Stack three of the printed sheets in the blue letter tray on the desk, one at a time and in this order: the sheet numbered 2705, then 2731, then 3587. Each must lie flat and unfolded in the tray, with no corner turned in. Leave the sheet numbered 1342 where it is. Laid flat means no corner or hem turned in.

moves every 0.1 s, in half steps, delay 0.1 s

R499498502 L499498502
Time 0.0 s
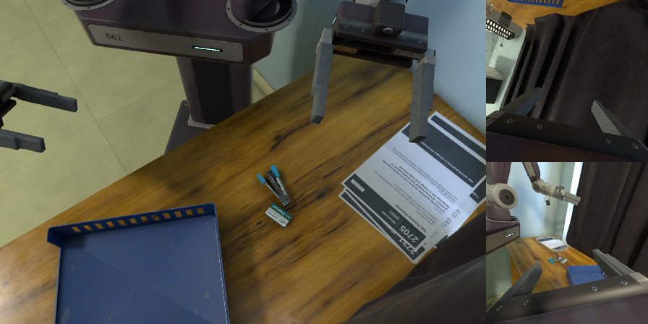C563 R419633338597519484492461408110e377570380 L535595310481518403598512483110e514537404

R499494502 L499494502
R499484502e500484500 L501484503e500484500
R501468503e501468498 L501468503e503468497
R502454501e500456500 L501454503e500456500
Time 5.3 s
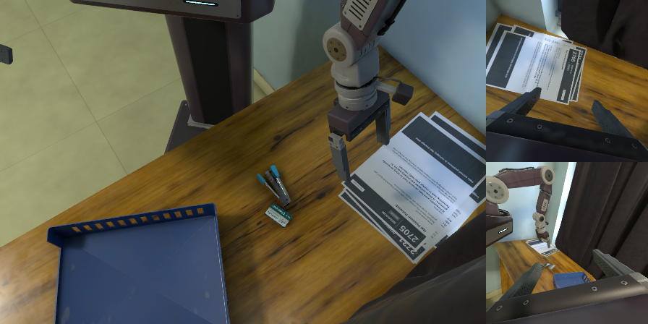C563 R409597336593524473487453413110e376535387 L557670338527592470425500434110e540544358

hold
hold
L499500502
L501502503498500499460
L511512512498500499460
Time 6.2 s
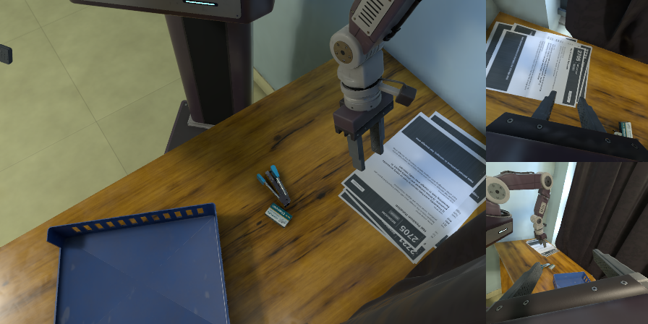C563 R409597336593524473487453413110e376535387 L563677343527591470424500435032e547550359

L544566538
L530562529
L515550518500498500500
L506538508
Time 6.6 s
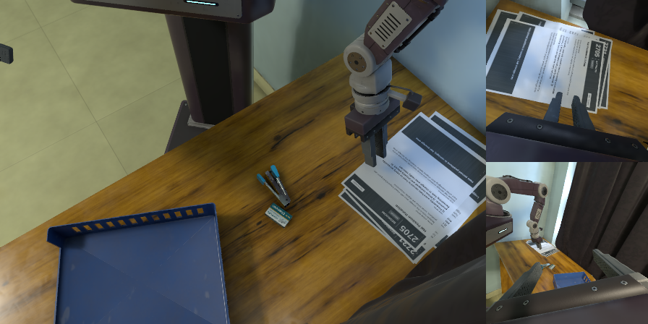C563 R409597336593524473487453413110e376535387 L571689349526592469424500435023e559564364

L501526504
L499512502
L499502502
hold
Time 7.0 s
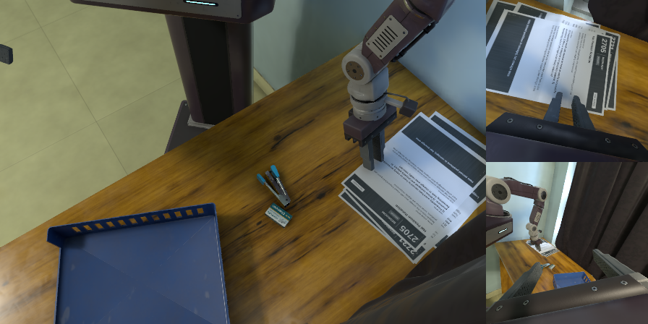C563 R409597336593524473487453413110e376535387 L571695350526592470425500434023e561570364

hold
hold
hold
L499496502
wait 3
L499504502
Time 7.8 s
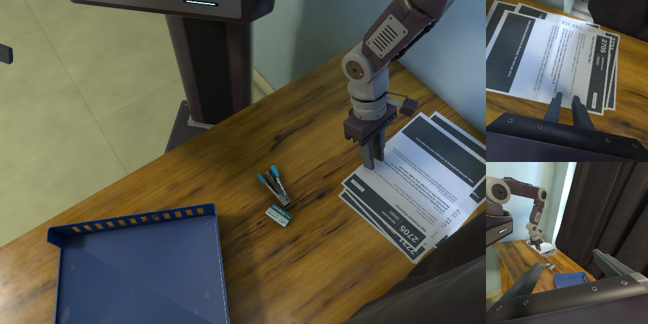C563 R409597336593524473487453413110e376535387 L571695350526592470425500434023e561570364

L499510502
L499508502
hold
hold
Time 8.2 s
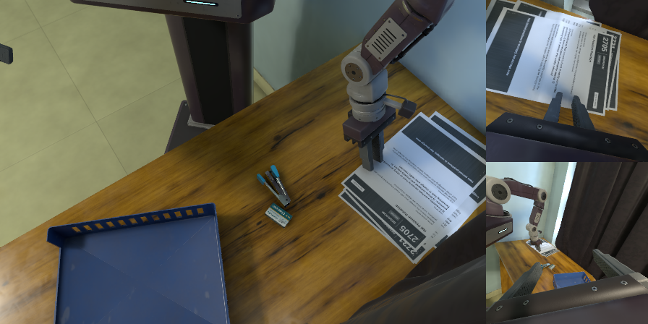C563 R409597336593524473487453413110e376535387 L571696350526592470425500434023e561571364

hold
hold
hold
hold
L500500500
L499502502
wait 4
L500500500
L500502500
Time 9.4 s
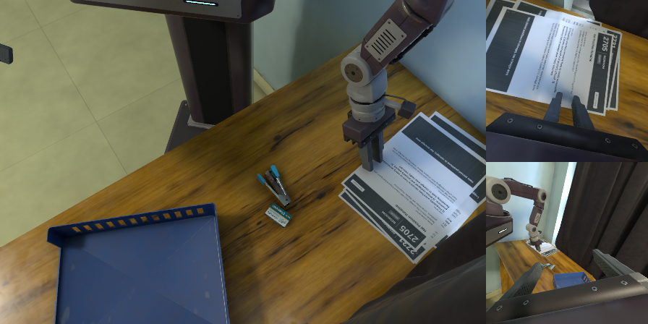C563 R409597336593524473487453413110e376535387 L571697350526592470425500434023e561572364

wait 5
L499502502
hold
hold
hold
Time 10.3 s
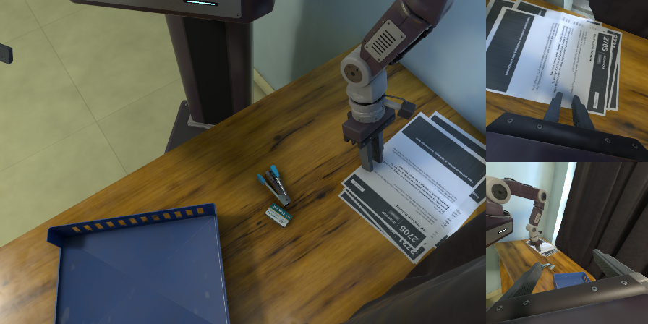C563 R409597336593524473487453413110e376535387 L571697350527591470425500434023e561572364

L499502502500500500495
hold
hold
L499502502502500501495
hold
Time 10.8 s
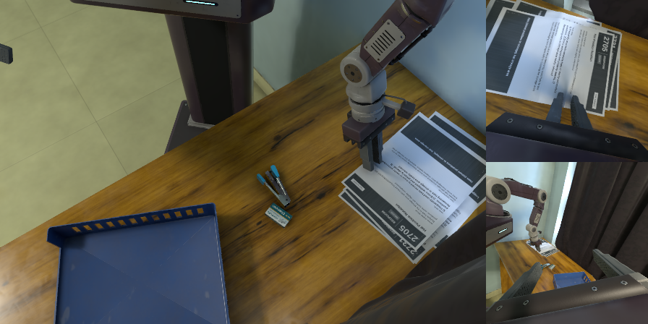C563 R409597336593524473487453413110e376535387 L571697350527591469425500434013e561572364

L501502503500500500496
hold
L499502502500500500497
hold
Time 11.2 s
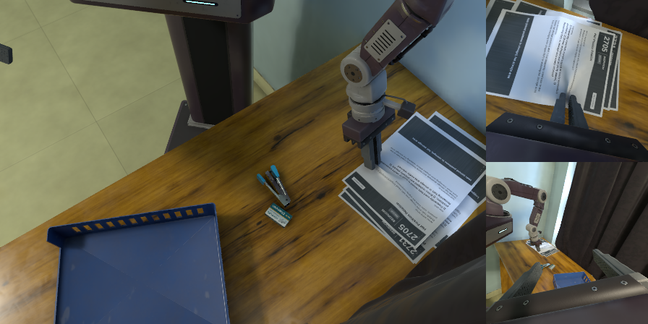C563 R409597336593524473487453413110e376535387 L571697350527591470425500434003e561572364

L500502500500500500497
hold
hold
hold
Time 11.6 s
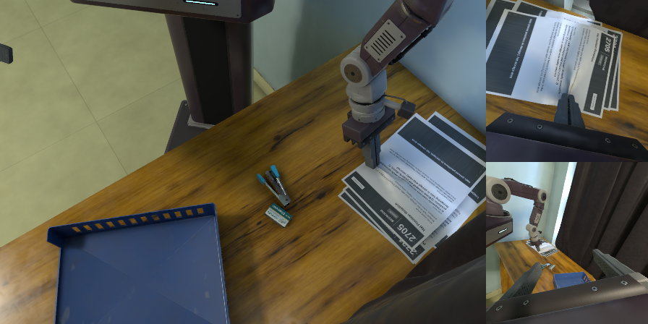C563 R409597336593524473487453413110e376535387 L571697350527591470425500434002e561572364

hold
L500502500500500500504
L500490500
L500474500
L498454499
L496434499
L486420491499502502500
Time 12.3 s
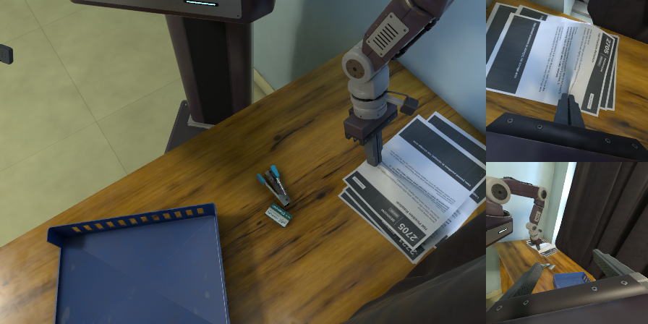C563 R409597336593524473487453413110e376535387 L571694350527592470425500434002e560567364

L473414481499506502500
L462412469500508500500
L454412462500508500500
L450412458500510500500
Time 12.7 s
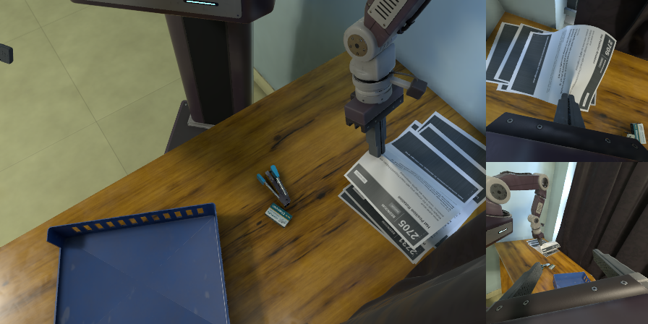C563 R409597336593524473487453413110e376535387 L568677347526592469423500436002e552549364

L449412458500510500500
L449412458498510499500
L449412458497510501500
L449414458499512502500
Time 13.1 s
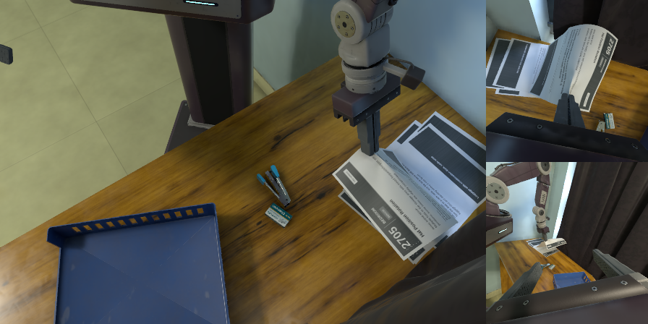C563 R409597336593523473487453413110e376535387 L556657337525591467419501441002e536532366

L444418458500512500500
L430434458498514499500
L410458460497514501500
L399478462497516501500
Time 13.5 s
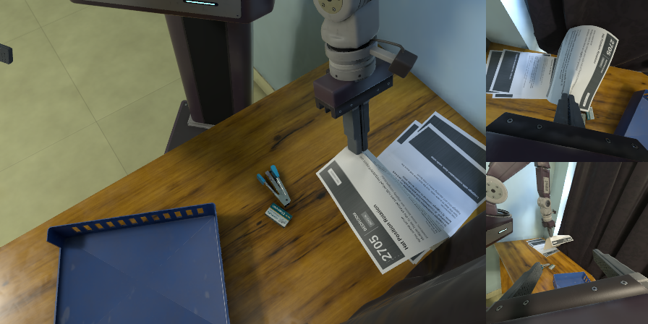C563 R409597336593523473487453413110e376535387 L544641329522591465415501448002e521520374

L394488463499516502500
L394492465499518502500
L392492464497518501500
L399492469497516501500
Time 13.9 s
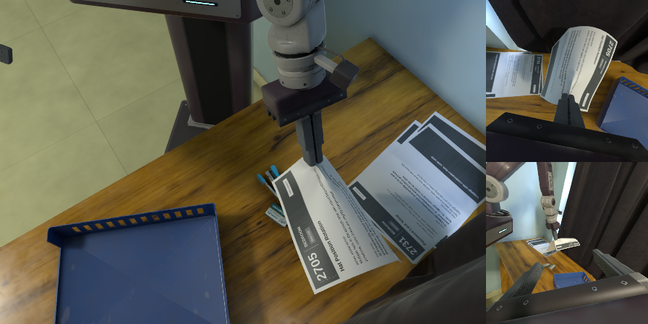C563 R409597336593524473487453413110e376535387 L523638321519591463410501457002e509518373

L412494473497514501500
L432494478499512502500
L449496483499508502500
L468496489499506502500
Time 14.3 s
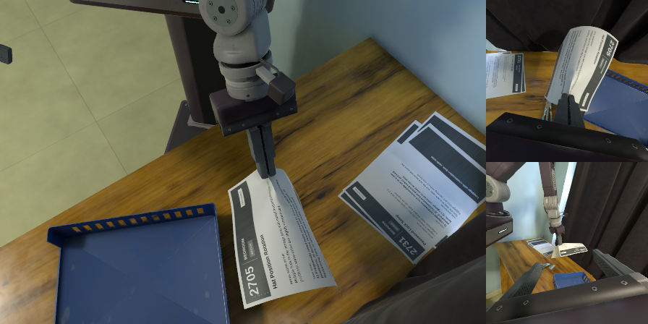C563 R409597336593523473487453413110e376535387 L507638316516590460406501465002e500519372

hold
L496498499
hold
L501500503
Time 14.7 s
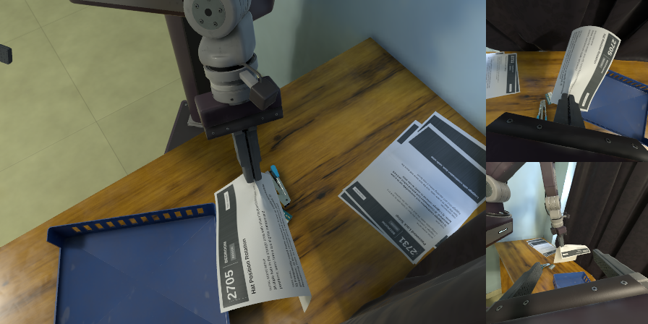C563 R409597336593523473487453413110e376535387 L501637314514590460405500468002e498520372

hold
hold
hold
hold
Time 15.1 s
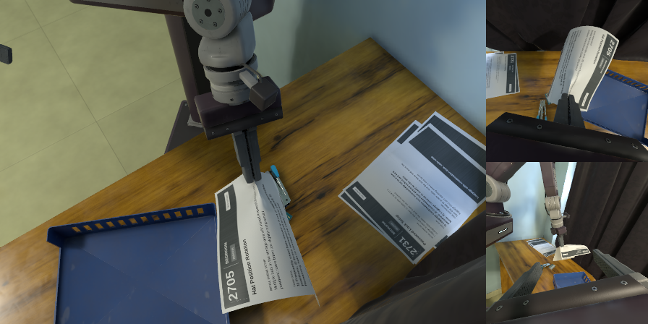C563 R409597336593523473487453413110e376535387 L501637314514590460405500468002e498520372

hold
hold
L503500503
hold
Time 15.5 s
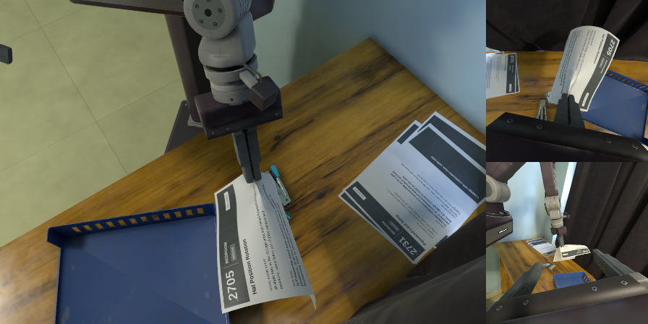C563 R409597336593523473487453413110e376535387 L501637314514590460405500468002e498520372

hold
L502498501
hold
hold
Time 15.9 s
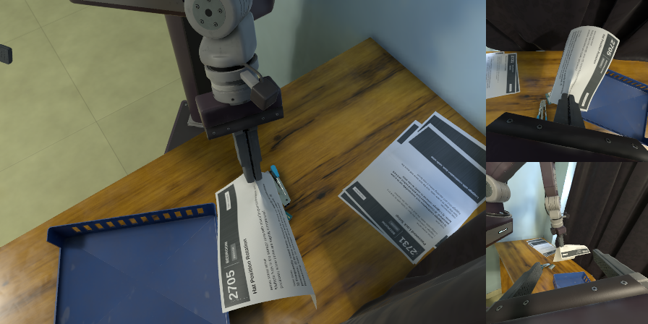C563 R409597336593523473487453413110e376535387 L501638314514590460405500468002e498520371

hold
hold
L477500499498504499500
L453502495498508499500
L428504489496510501500
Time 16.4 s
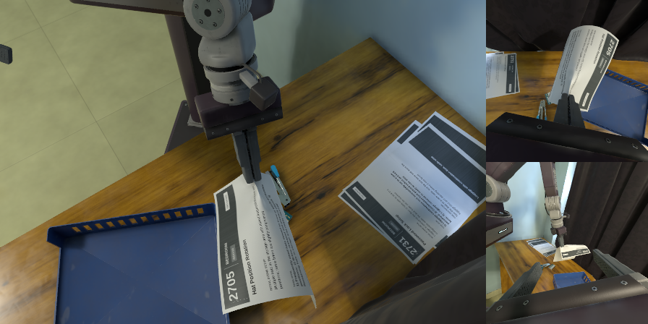C563 R409597336593524473487453413110e376535387 L500638314514590459405500469002e497520371

L412504486496514501500
L400508484496516501500
L396516485496514501500
L396532483496510501500
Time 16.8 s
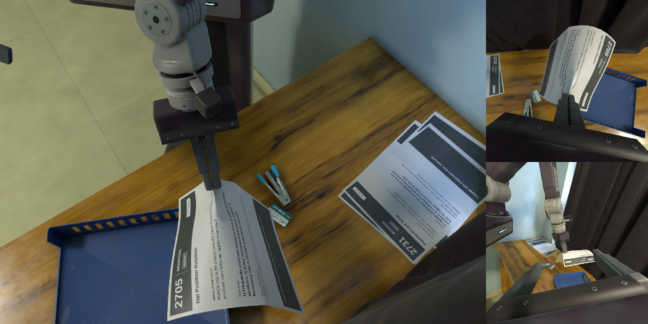C563 R409597336593524473487453413110e376535387 L485639312511589456403501476002e488523370

L402548485496506501500
L408558486
L412562486
L416566487505502504500
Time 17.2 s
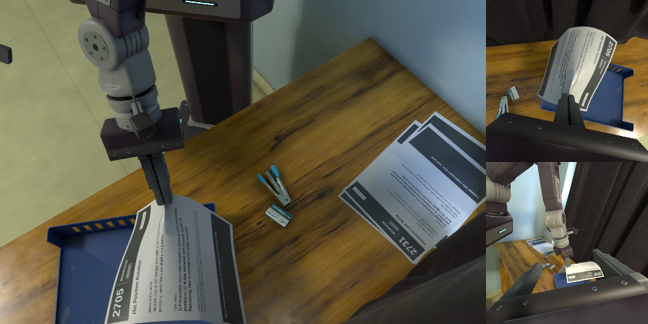C563 R409597336593524473487453413110e376535387 L464647309510588454402501482002e474534366

L420570486509502505500
L424572488511500506500
L428574487511500504500
L436574490513502504500
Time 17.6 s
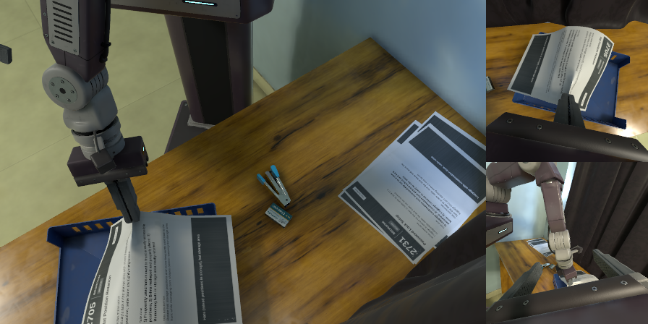C563 R409597336593524473487453413110e376535387 L447662306509590458402501482002e463550361

L444572490513502506500
L456572492511502506500
L466570493507500504500
L478564495505500504500
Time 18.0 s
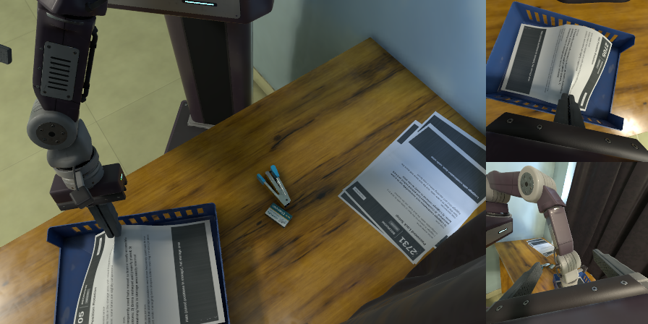C563 R409597336593524473487453413110e376535387 L433677304507594467402501482002e458569358

L486554498
L494546498
L498538499
L501528498
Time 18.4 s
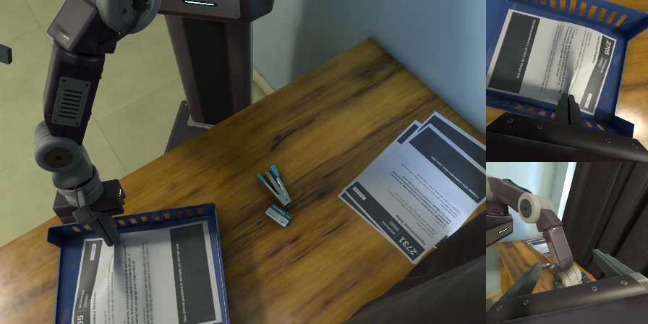C563 R409597336593524473487453413110e376535387 L429691303506595470402500482002e457584358

L502518501
L504512501
L502508501
hold
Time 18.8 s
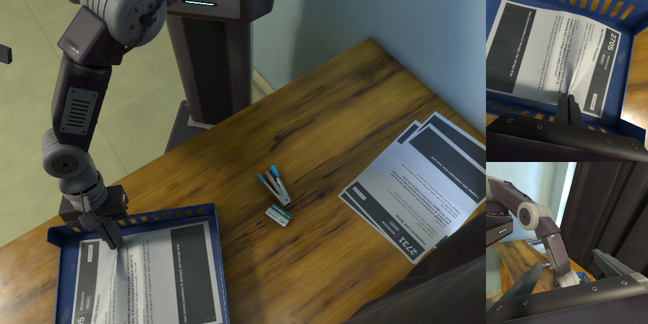C563 R409597336593523473487453413110e376535387 L428696303506595470402500482002e458589358

hold
hold
hold
L504502501500500500525
hold
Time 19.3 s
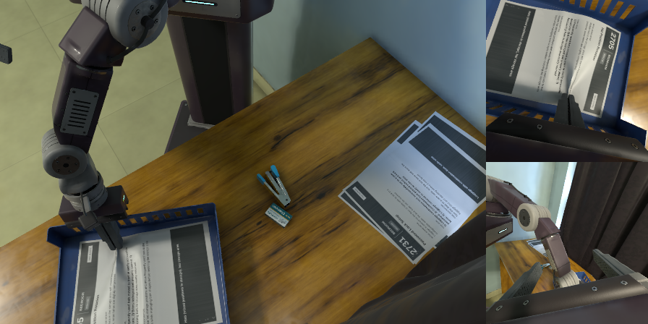C563 R409597336593523473487453413110e376535387 L428696303505595469402500482002e458590359

hold
hold
hold
hold
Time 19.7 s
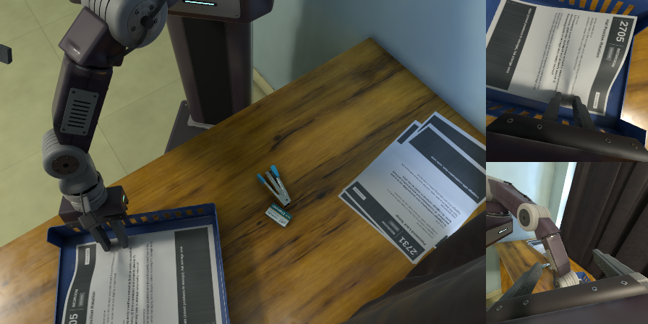C563 R409597336593523473487453413110e376535387 L428696303505595469402500482026e458590358

hold
hold
hold
L503478503
L503454503
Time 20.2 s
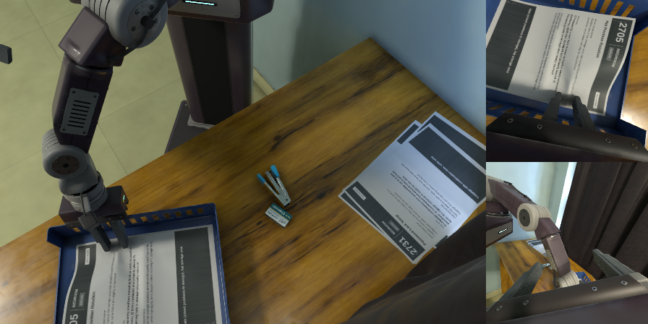C563 R409597336593523473487453413110e376535387 L428696303505595469402500482026e458590358

L502426501
L509412503
L536410506498496499500
L565418509494494498500
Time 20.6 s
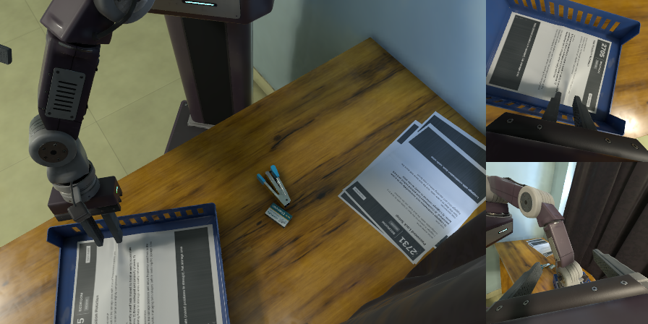C563 R409597336593523473487453413110e376535387 L429684303505595469402500482027e457575358

L591436511491490495500
L608452512491488495500
L614462512491488495500
L613462514489488496500
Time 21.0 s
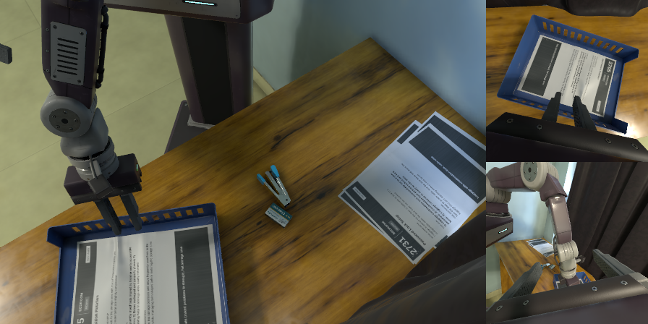C563 R409597336594523473487453413110e376535387 L442671304508593465402500478027e464555358

L613462514489488496500
L613464516491488497500
L616472519493488496500
L617480522495488496500
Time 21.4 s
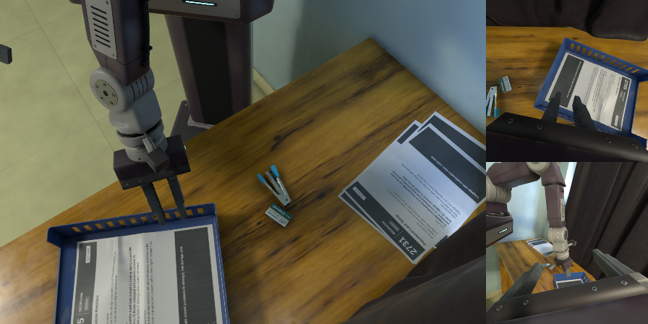C563 R409597336593523473487453413110e376535387 L467662307512590458405499470027e473543358

L616490524499490497500
L617496528503490499500
L616500530502490501500
L616500530502488501500
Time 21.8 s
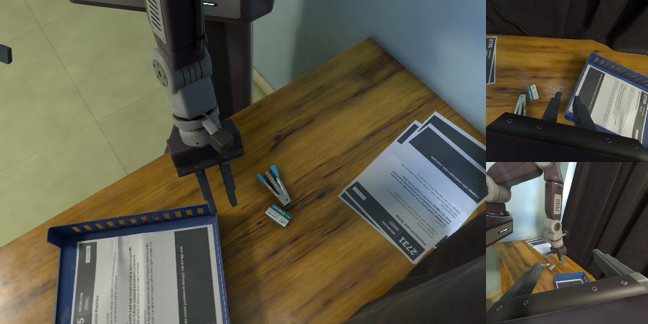C563 R409597336593523473487453413110e376535387 L488660311516589458407500464027e486537356

L615500529504488501500
L615502529504490499500
L611506532503490499500
L610510536503490499500
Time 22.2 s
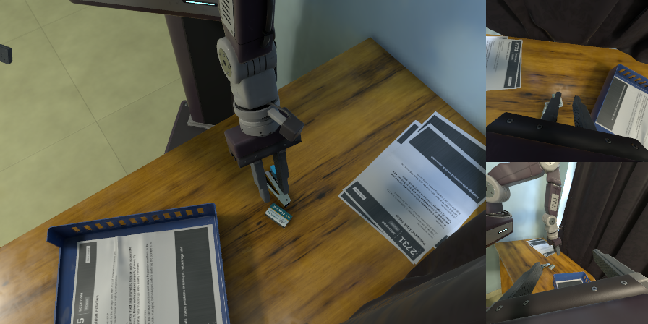C563 R409597336593523473487453413110e376535387 L514660317518591462410499457027e503535354

L606520541501488498500
L605528547501488498500
L601532550501488498500
L601532550501488498500
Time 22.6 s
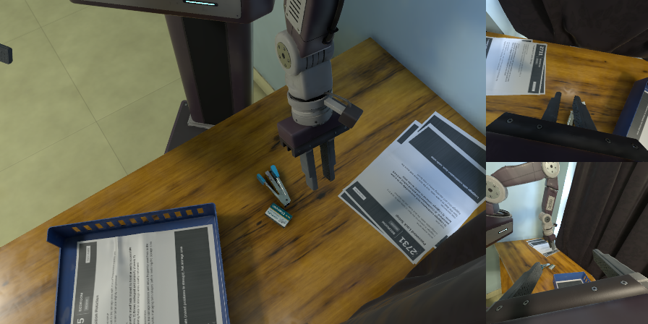C563 R409597336593523473487453413110e376535387 L536664325520591464413499450027e521538353

L602530548499488497500
L600532548499488497500
L594542548501490498500
L586556547501492498500
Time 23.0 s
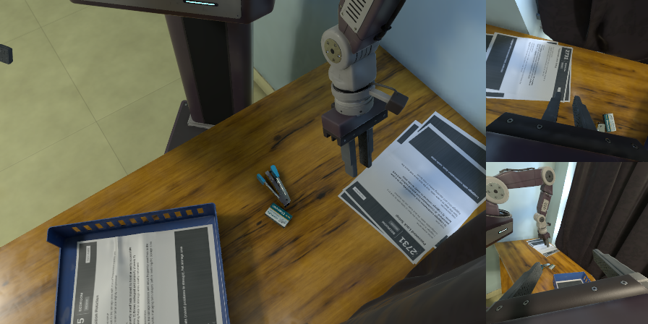C563 R409597336593524473487453413110e376535387 L557671335523591465418499443027e542545358

L568572541501494498500
L548582533
R499500502 L529576522
L513560513
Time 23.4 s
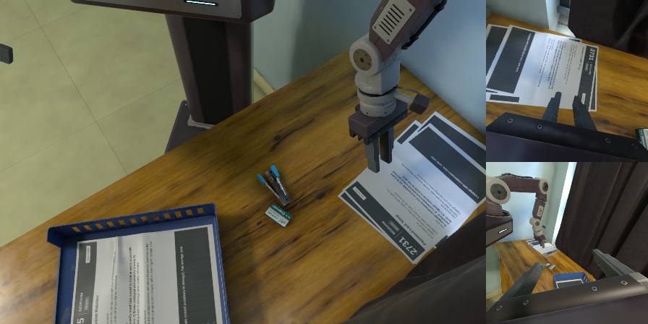C563 R409597336593524473487453413110e376535387 L571685343524591466420499440027e557560363

L504542506
L501528503
L499514502
L499504502
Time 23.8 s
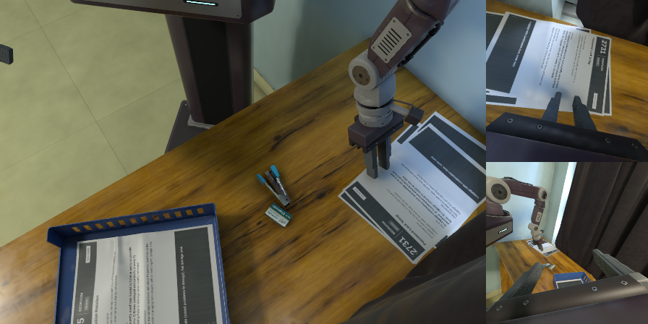C563 R409597336593524473487453413110e376535387 L573695344525591467420500440027e560570364

hold
hold
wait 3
L497498501
hold
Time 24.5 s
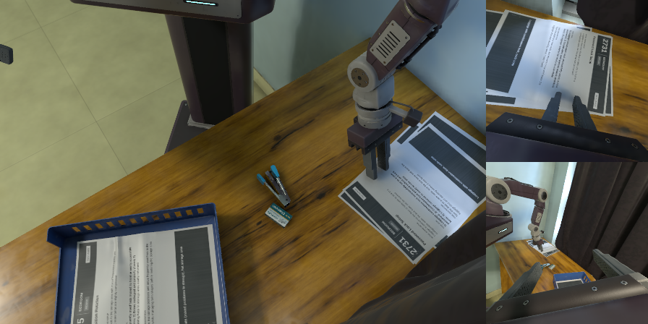C563 R409597336593524473487453413110e376535387 L573696344525591467420500440027e560571363

hold
hold
L499502502500500500496
L499506502
L500506500
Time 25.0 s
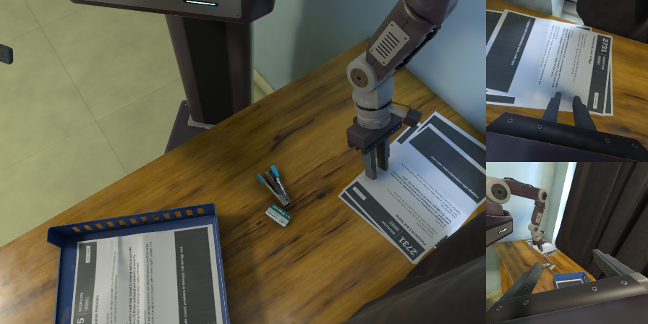C563 R409597336593524473487453413110e376535387 L573696344525591467420500440025e560571363

hold
L499498502
L499500502
hold
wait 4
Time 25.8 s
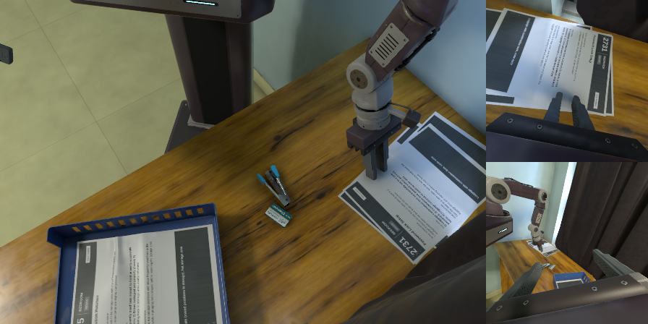C563 R409597336593524473487453413110e376535387 L573697344525591467420500440023e560572363

L499502502
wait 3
L499502502500500500495
hold
hold
L499502502500500500495
hold
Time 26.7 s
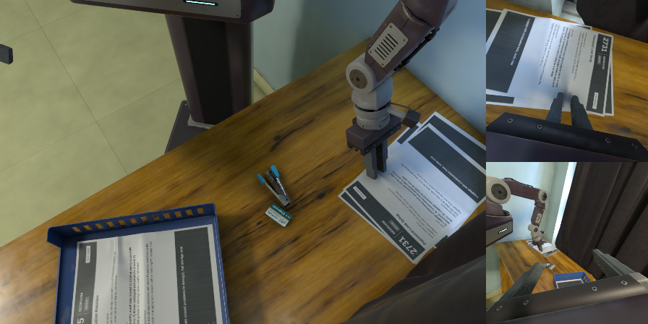C563 R409597336593524473487453413110e376535387 L573697344525591466420500440018e560572363

L499502502500500500496
hold
L500502500500500500497
hold
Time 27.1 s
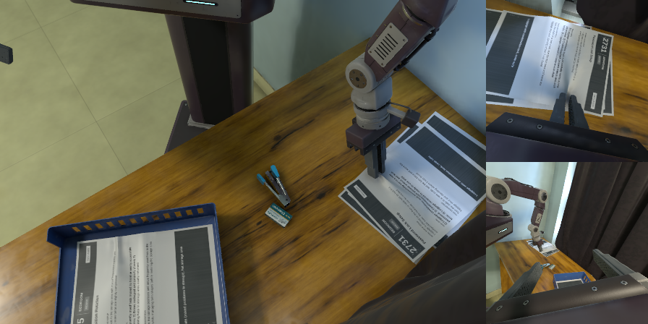C563 R409597336593524473487453413110e376535387 L573697344525591466420500440010e560572363

L502502501500500500497
hold
hold
hold
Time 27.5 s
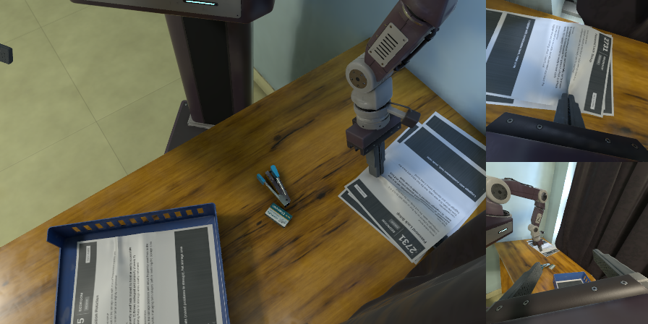C563 R409597336593523473487453413110e376535387 L573697344525591466420500440002e560572363

hold
L499502502500500500504
L500490500
L500474500
L498454499
L494436498
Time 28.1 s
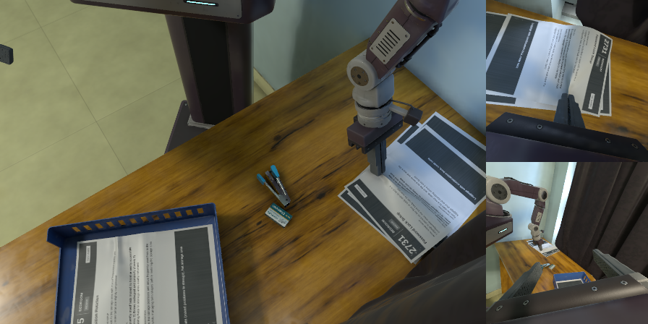C563 R409597336593524473487453413110e376535387 L573695344525591466420500440002e560570363

L484422491500502500500
L473414481500504500500
L461412470500506500500
L452412465499508502500
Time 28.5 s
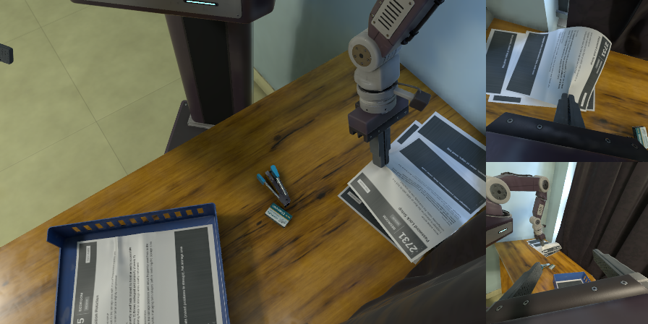C563 R409597336593524473487453413110e376535387 L569678341525591466419500441002e555554363

L449414462499510502500
L449414462500510500500
L449414462500508500500
L450412460499508502500
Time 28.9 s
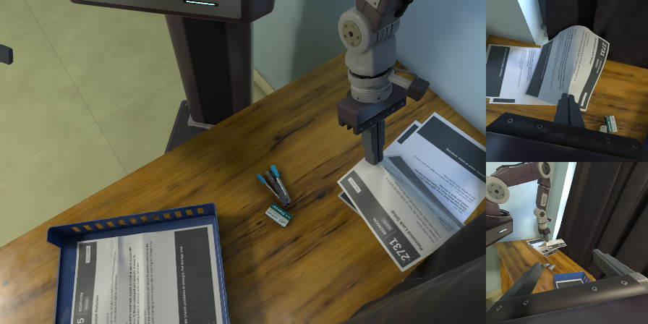C563 R409597336593524473487453413110e376535387 L558660333523591465416501446002e540537363

L447414462497510501500
L443418462498510499500
L430434464500510500500
L412458467499512502500
